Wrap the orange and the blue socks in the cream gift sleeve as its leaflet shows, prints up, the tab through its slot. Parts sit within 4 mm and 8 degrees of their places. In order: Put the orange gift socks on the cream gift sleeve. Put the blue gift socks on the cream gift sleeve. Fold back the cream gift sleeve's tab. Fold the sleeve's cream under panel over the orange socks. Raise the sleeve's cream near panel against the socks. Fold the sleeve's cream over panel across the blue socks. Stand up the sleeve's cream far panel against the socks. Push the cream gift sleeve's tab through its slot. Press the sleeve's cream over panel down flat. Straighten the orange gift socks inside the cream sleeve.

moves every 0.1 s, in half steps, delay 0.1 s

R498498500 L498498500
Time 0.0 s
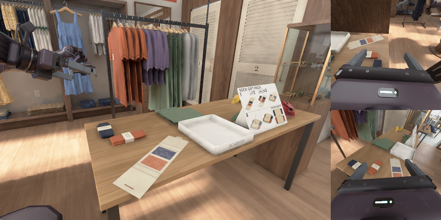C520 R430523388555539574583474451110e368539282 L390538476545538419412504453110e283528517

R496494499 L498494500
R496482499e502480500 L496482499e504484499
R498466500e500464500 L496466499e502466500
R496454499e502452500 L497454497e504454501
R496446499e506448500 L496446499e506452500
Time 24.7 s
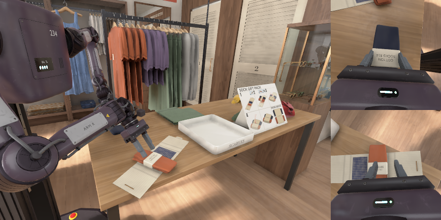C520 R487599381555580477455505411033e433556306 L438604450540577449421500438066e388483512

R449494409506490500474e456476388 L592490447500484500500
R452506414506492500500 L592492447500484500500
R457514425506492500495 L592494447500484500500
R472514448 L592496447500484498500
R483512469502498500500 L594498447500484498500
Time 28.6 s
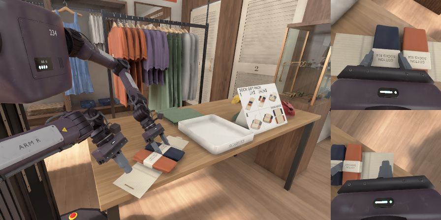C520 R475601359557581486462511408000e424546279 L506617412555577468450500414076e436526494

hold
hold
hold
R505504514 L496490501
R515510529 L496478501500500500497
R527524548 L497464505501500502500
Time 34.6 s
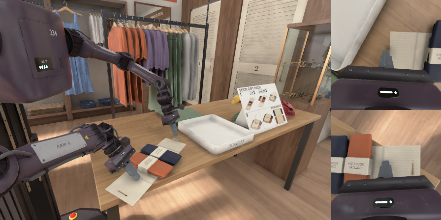C520 R480618368559580487463512408000e435547290 L521612444531594486446505416000e443517493

hold
R496506493499500504500 L490496489494502499500
R494498492500500506500 L481494477489504495500
R484486488503502513500 L467492461482506491500
R477476484503502519500 L454492445476508488500e467498525
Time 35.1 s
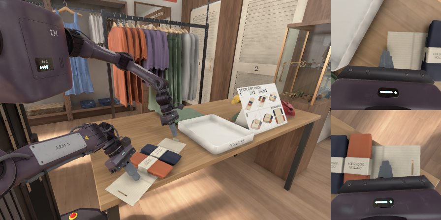C520 R480617368556582487463511408000e429550288 L519612441533592479445501417000e439517496

R467476477506502524500 L449500442474508487500
R462482472507502529500 L452512445474508487500
R461488466507502531500 L463524458480506491500
R460494463506504533500e364544575 L476528471487504495500
R458498461506506533500 L489526485
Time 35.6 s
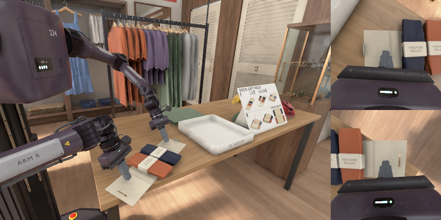C520 R471612360532594492459506409000e392565298 L507615428540582459439490421000e432520500

R456500462506504533500 L495520495498502500500
R455502464506504533500 L499510498
R457508466506504533500 L496508499500500500500
R468518473506502524500
R479526484504502517500
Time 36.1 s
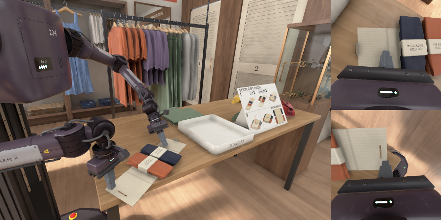C520 R459614351501600498455499411000e373567324 L507618426541580456438489422000e432521499

R492526492
R499522496
R500516498
R500508500
R500504500
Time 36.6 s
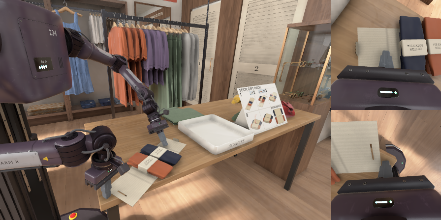C520 R457619349496600499455497411000e374567324 L507618426541580456438489422000e432521499

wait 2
R500502500
hold
R501500504
R504500507
R506500508
R506500508
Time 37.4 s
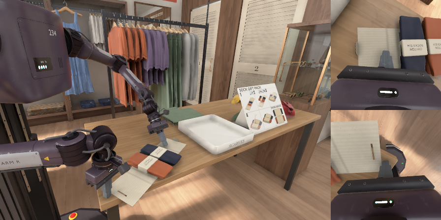C520 R457619350496600498454496411000e375568324 L507618426541580456438489422000e432521499

R505498505496500493500
R505494505492500483500
R505488505488500474500 L497508497
R504482507485498469500
R504478509486498466500
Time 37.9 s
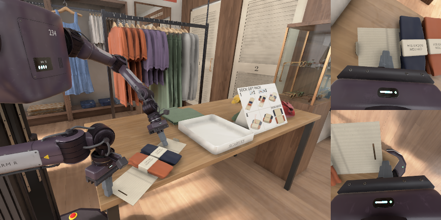C520 R458618351509599489454495412000e380566304 L507618427541580457438489422000e432521499

R505474512486498466500
R505470514488498466500
R506466516492496465500
R509462521496494468500
R513460524501492471537
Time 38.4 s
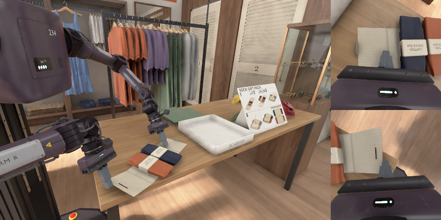C520 R459610353540589478454498411000e410554281 L507618427541580457438490422000e432521499

R515462531511488474500
R516468535516484477540
R519474540521482483540
R523478541522482487540
R521486540521486489540
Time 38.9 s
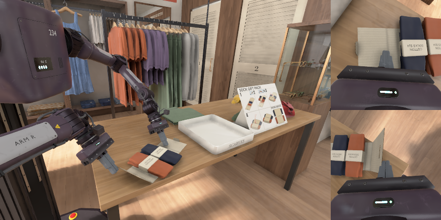C520 R464601362560580494467518407014e432539278 L507618427541580457438490422000e432521499

R519500540521492491540
R517520529522506495532
R513538522521518499500
R510546519521526499500
R512546519518526501500
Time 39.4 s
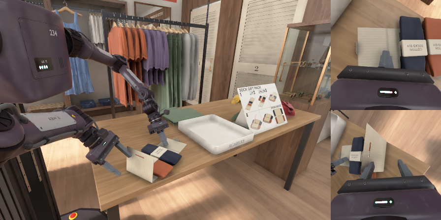C520 R469606370565576506464537414068e450528288 L507618427541580457438489422000e432521499

R516536527512516501500
R518524533
R520514536
R518508533
R515504524498498500500
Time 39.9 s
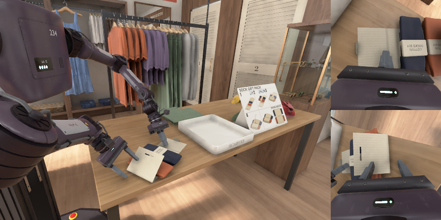C520 R474613379565576505456543422068e450535296 L507618427541580457438489422000e432521499

R510500517
R505498512496496499500
R506496510494492500500
R506494510490488499500
R507494512488488499500
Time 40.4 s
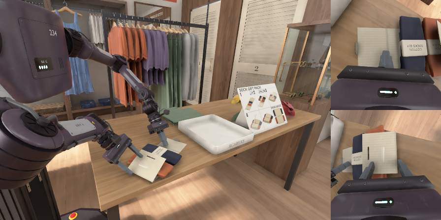C520 R477613383565576504459540418068e449538299 L507618427541580457438489422000e432521499

R509494515485490500500
R508494517484490500500
R507498514485490500500
R507500512488490499500
hold
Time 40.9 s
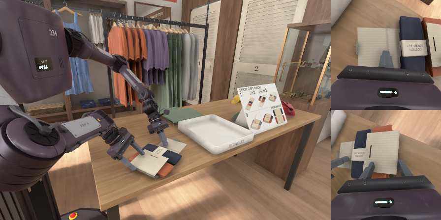C520 R479613387565576500468527409068e447544304 L507618427541580457438489422000e432521499

hold
hold
R501498502
R503500505
R504504507
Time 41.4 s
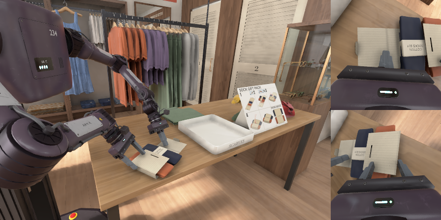C520 R480612388565576500469526408068e447544305 L507618427541580457438489422000e432521499

R502508507 L493506496
R501512502 L492496498501500502500
R500514500 L494486500505500505500
L503476513513498514500
R499512498 L512474528522498520500
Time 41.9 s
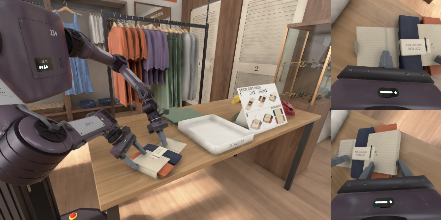C520 R481614390566576500469527409068e448543306 L506616427538583459439490422000e433519499

L515480539527498523500
L516488543527496525500
L519492546527496525500
L519494548529496526500
L517498548529496526500
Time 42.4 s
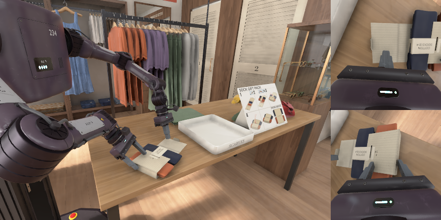C520 R481614390566575500469527409068e449543306 L511612438519596481443496418000e445516492

L515502547529496526500
L514510543527498523500
L512516534522498518500
L506524518514498510500
L500528506
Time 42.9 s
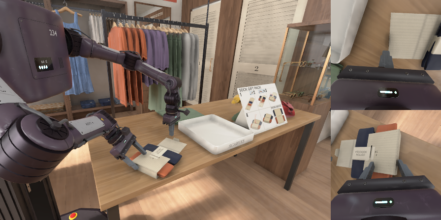C520 R481614390566575501469528409069e449543306 L515615449500600503445503416000e457516478

L496524501502500500500
L498512500
L500504500
L500502500
hold
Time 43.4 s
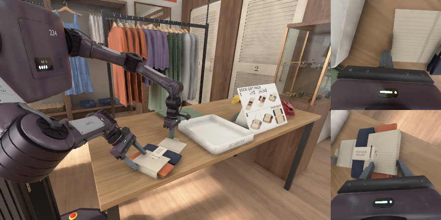C520 R481614390566575501469528409069e449542306 L515619450499600505445503416000e457518477

hold
hold
hold
R497512495
R496512493
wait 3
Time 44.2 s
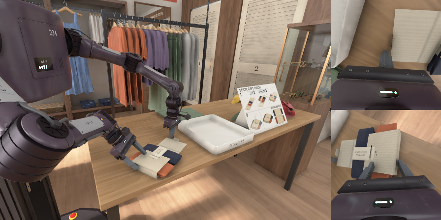C520 R481614390566575501469528409069e449542306 L515619450499600505445503416000e457518477

R495508495
R495506495
R495504495
R495502495
hold
R497504497
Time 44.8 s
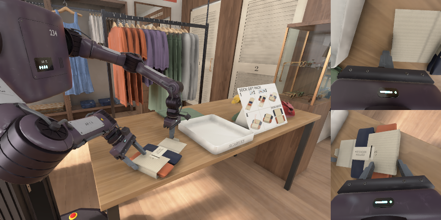C520 R480614389566576500469527409068e449543306 L515619450498600505445503416000e457518477

R499508498
R499510498
R499512498
hold
hold
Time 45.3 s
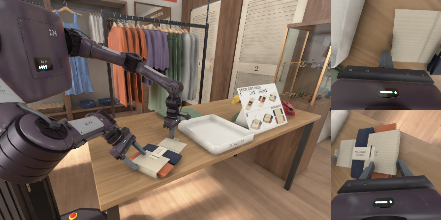C520 R480614389566575501469528409068e449542306 L515619450499600505445503416000e457518476

hold
L499500498
L499500496500500500500
L498498491
L497498489500502500500
L496498491
L497498495496502493500
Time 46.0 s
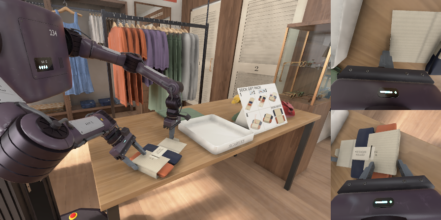C520 R480614389566575501469528409068e449542306 L515619448499600505445504417000e457518476

L497496495491500485500
L497492497485500478500
L497488495482502473500
L495484495481502470500
L494482492478500472500
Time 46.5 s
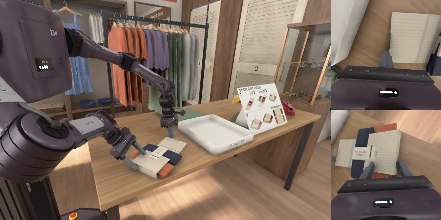C520 R480614389566575501469528409068e449542306 L515617448520598492445505416000e445517491

L492478490478502474500
L491472487476504473500
L488470483475506477500
L485468478473508483521
L482470473473512493500
